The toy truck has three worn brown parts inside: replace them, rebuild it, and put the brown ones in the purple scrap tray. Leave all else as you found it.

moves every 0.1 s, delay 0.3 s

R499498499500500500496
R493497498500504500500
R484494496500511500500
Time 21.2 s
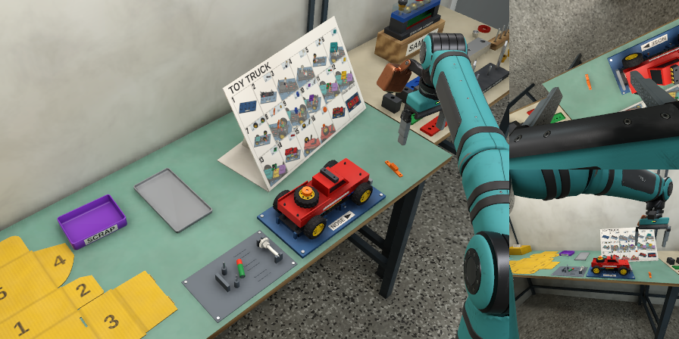C544 R604719504500600500412500453110

R470497493500519500500
R457504490500527500500
R448513489500532500500
R444518489501534500500
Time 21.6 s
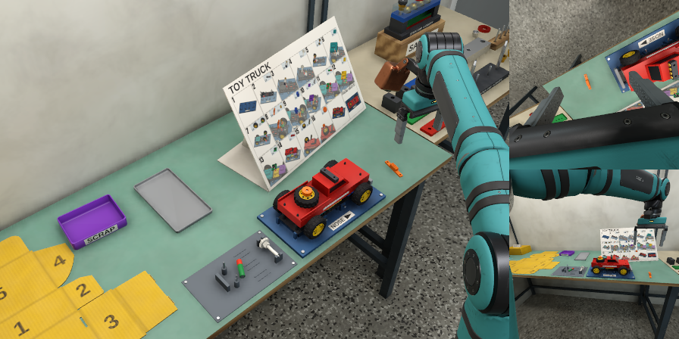C544 R598718503500600500407500464106

R445520489501534500500
R445521488500534500500
R446522489500534500500
R446524489500534501500
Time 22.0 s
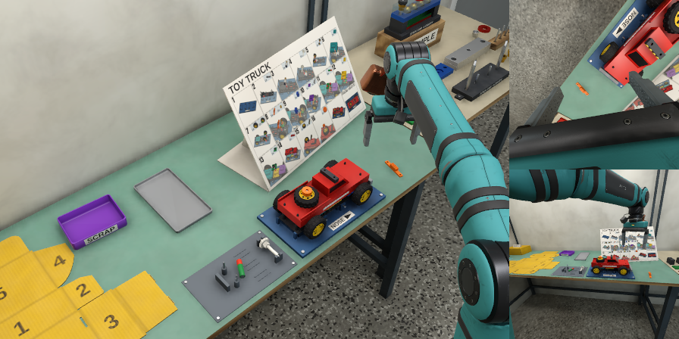C544 R579724500500600500400500505106

R447525490501534501500
R449527489500535501500
R456527491500532500500
R466527493500527500500
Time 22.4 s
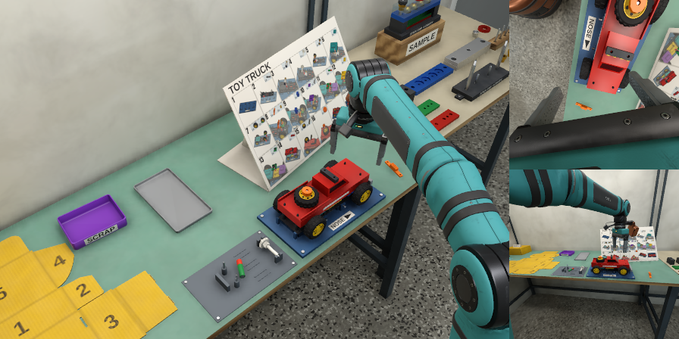C544 R559734496500600500412500547106

R480520495500517500500
R491511497500509501500
hold
hold
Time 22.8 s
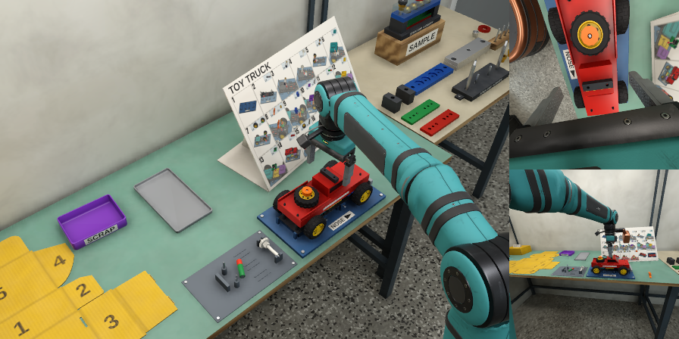C544 R546743494501600500432500573106

hold
hold
R500498499
R500497499
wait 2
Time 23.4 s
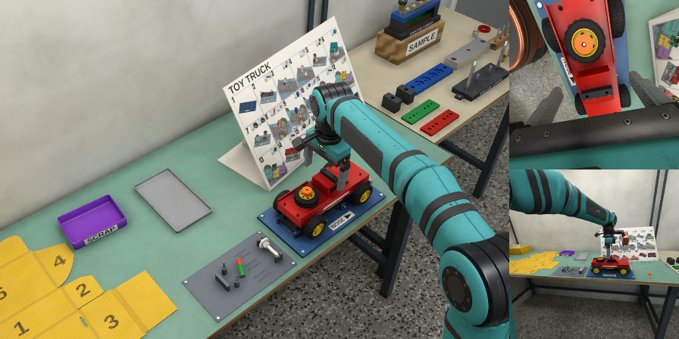C544 R545744494500600500435500576106

hold
R501511498
R501523498
R501536499
R500540500
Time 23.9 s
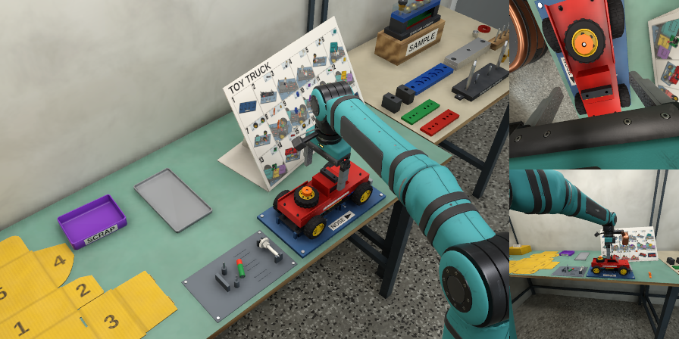C544 R545744494500600500435500576106

R500535499
R500524499
R500511498
R500503499501500499464
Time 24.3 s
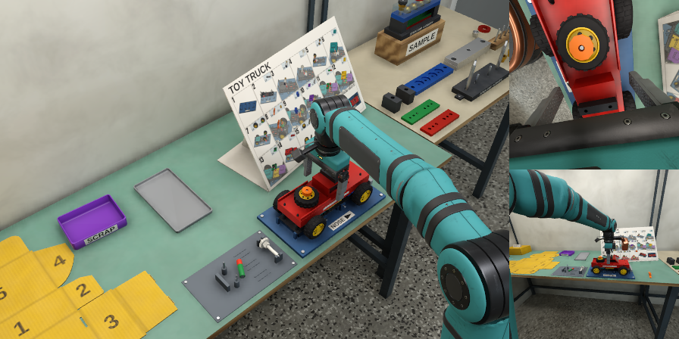C544 R545755494500600500435500576106

hold
hold
hold
R501497499
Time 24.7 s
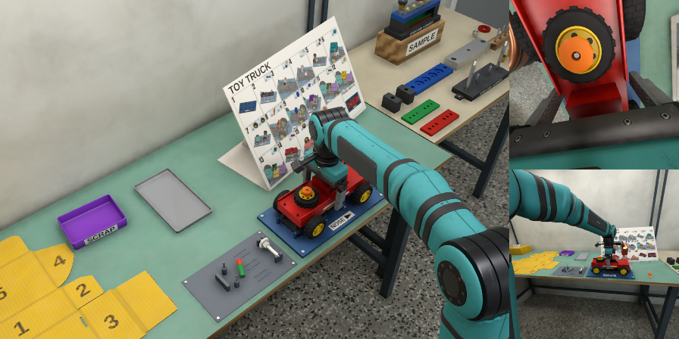C544 R545762493500600500435500576103

R501492499
R501483499
R501470499
R502465501500501500500
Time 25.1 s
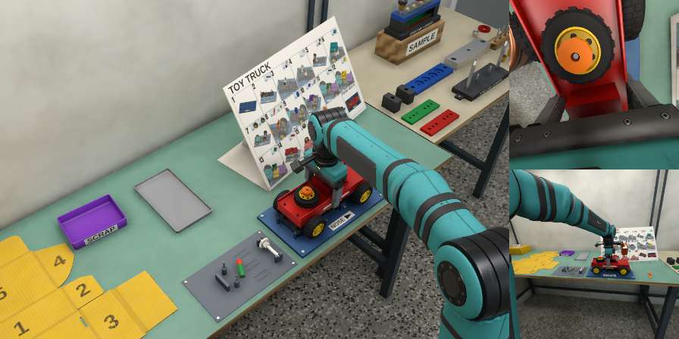C544 R545762494500600500435500576086

R510468510500507500500
R521478521500515500500
R533488534500522500500
R541495542500526500500
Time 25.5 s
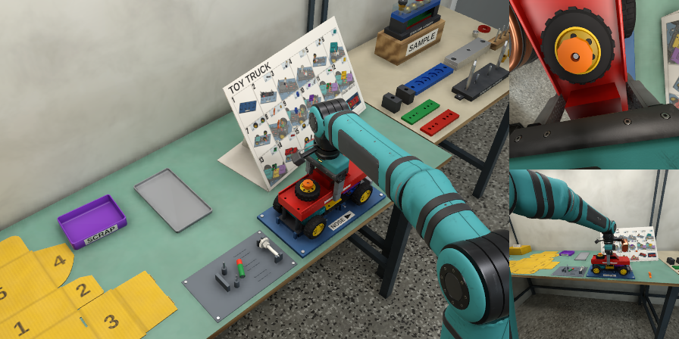C544 R545752494501600501436500577086

R545499546500528499500
R546502546500529499500
R546503546500529499500
R546504546501529499500
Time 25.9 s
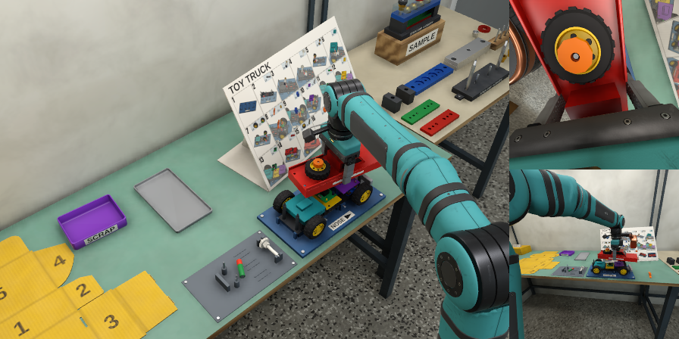C544 R558748507500600500460500592086

R545505547501529499500
R545506546501529499500
R545508546500529499500
R545510545500529499500
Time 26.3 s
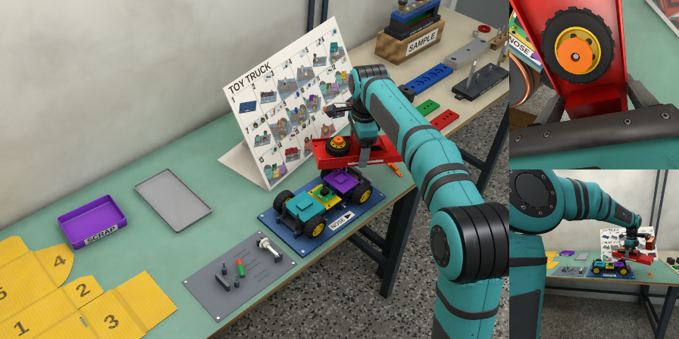C544 R573750522501600500492501600086

R544514545500529499500
R542517544500529499500
R540524541500529499500
R537530537500528499500
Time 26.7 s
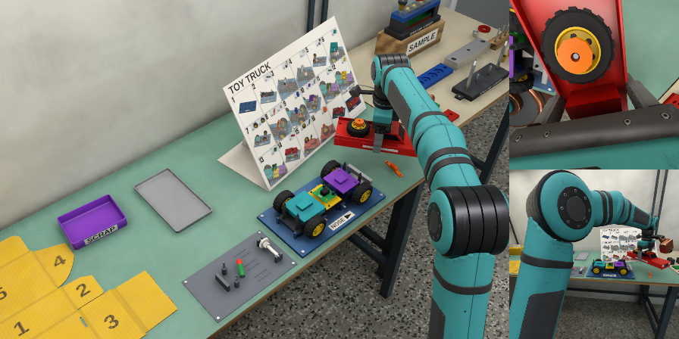C544 R589753540501600499529501596086

R527535527500525499500
R517535516500520500500
R506528506501512500500
R502520501
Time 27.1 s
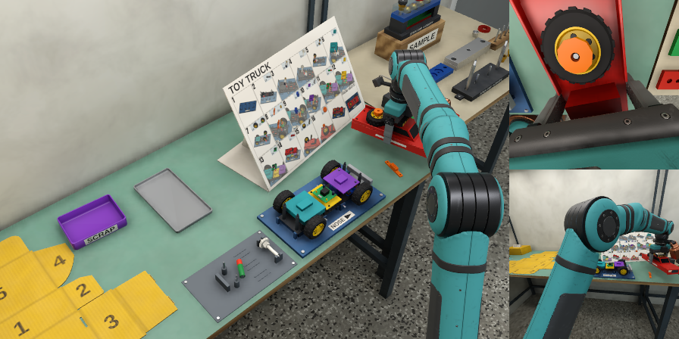C544 R606764557502600498566501575086

R500510499
hold
hold
hold
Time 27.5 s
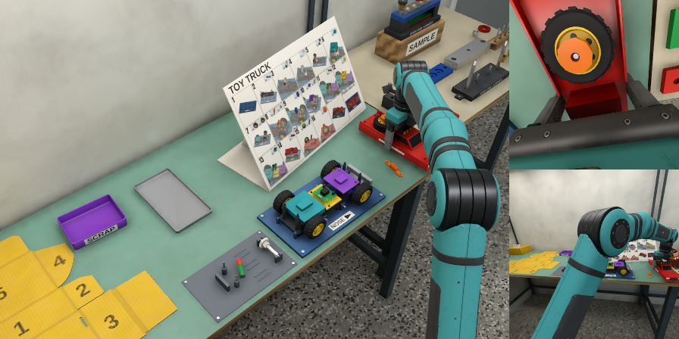C544 R609774560501600498576500565086

R500499499500500500515
hold
hold
hold
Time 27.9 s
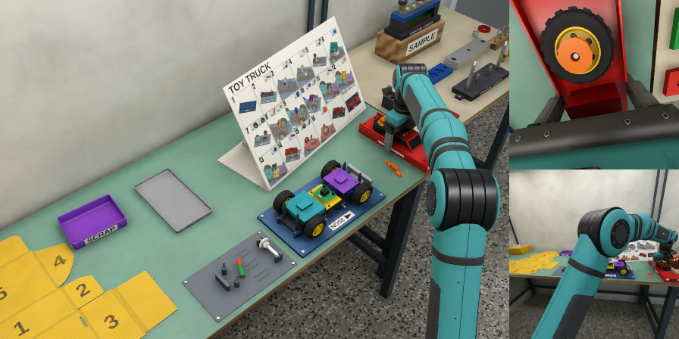C544 R609775560502600498576500565100

R499495499
R499482499
R500467499
R500454499
R499450498500499500500
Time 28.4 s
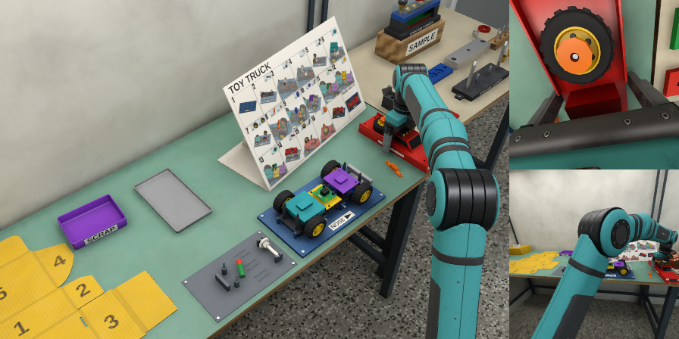C544 R609775560502600498576500565101

R492457491500494500500
R483469482500489500460
R473480472501483500460
R466486465501480500460
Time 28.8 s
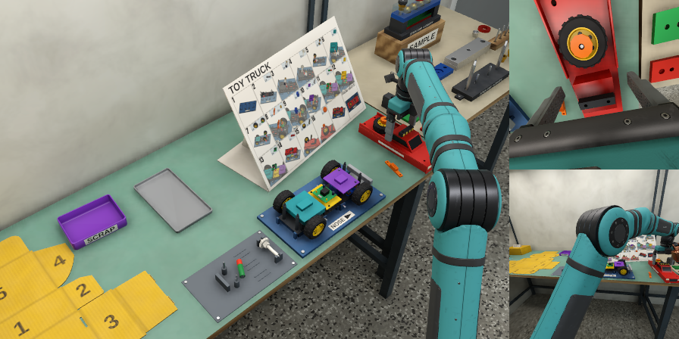C544 R609761560502600498576500565101

R462489461500478500478
R461492459500478500500
R461494460500478501500
R461494460500478501500
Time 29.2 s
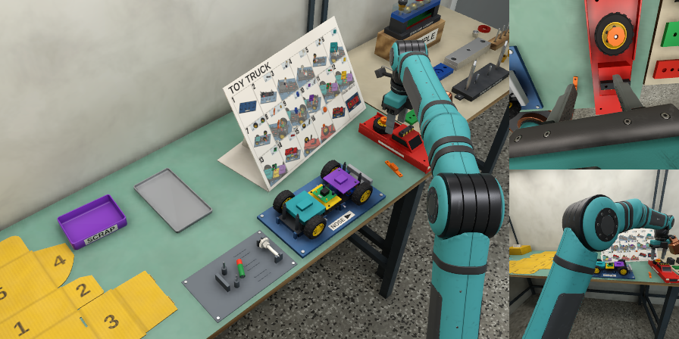C544 R599752550502600499560500580042

R462494460500478501500
R461496460500478500500
R461496459500478500500
R461496460500477501500
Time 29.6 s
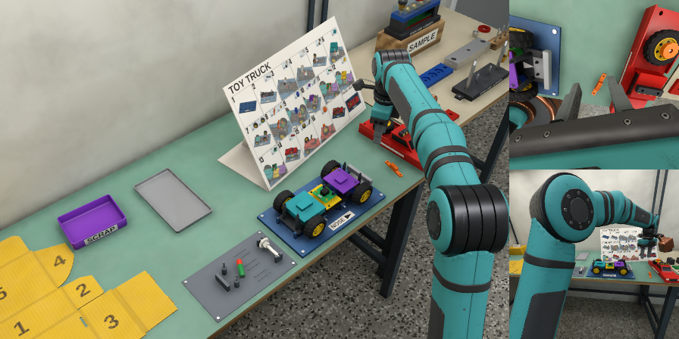C544 R585750536502600499534500594043

R461496460500477501500
R461497460500478501500
R461497459500478500500
R461498459500478501500
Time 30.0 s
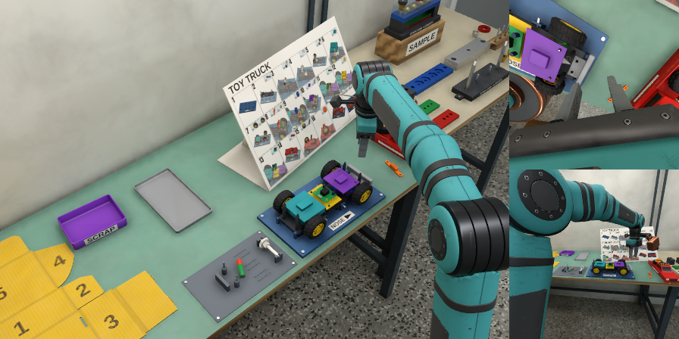C544 R570749521502600500506500600043

R461498460500478501500
R461498460500478501500
R461500460499478500500
R462501460499478500500
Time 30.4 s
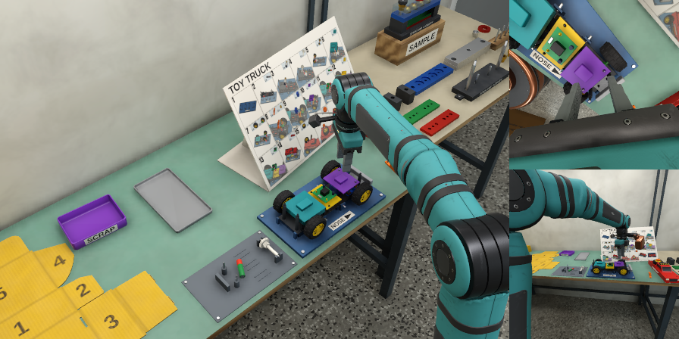C544 R556749506501600501477500597043

R462504461499478501500
R465507463500479501500
R474514473500484501500
R486519484500490501500
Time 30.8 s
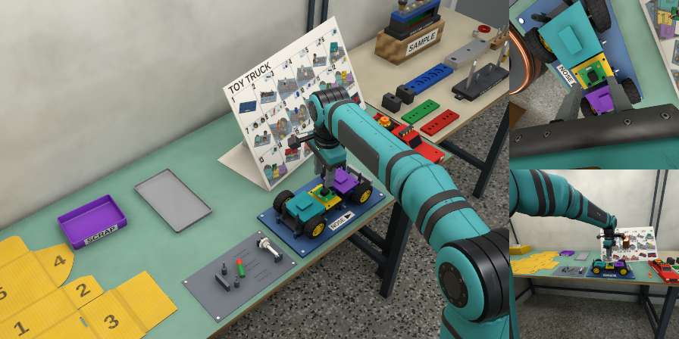C544 R543749494501600500454501589043

R495523494
R499522498
R500514499
hold
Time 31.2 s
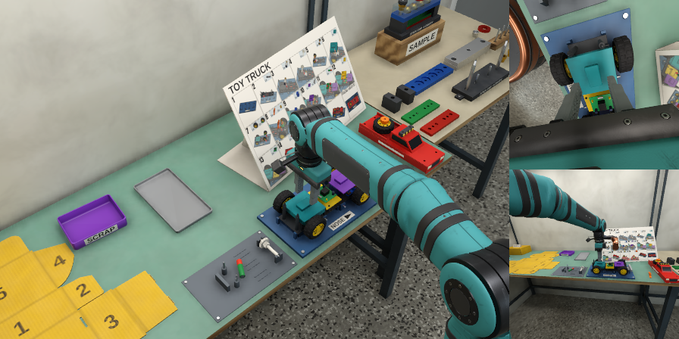C544 R533755483501600500435500576043

hold
R500499499
hold
R500499499500500500470
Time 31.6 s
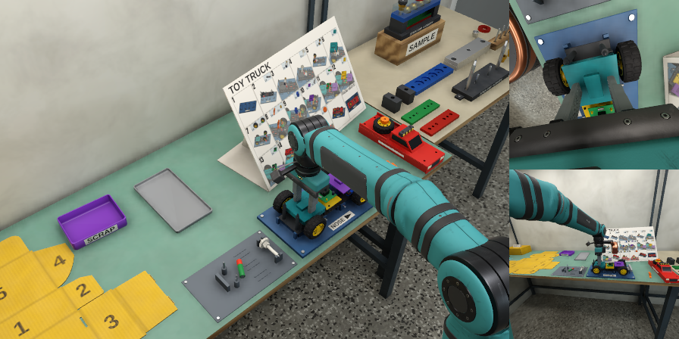C544 R532760483500600500435500576043

hold
hold
hold
R501498499
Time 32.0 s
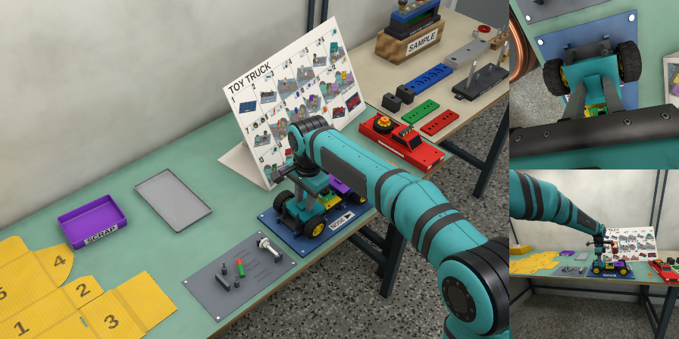C544 R532760483500600500435500576023

R501492499
R501484499
R501471499
R498465499
R485465499
R470472498
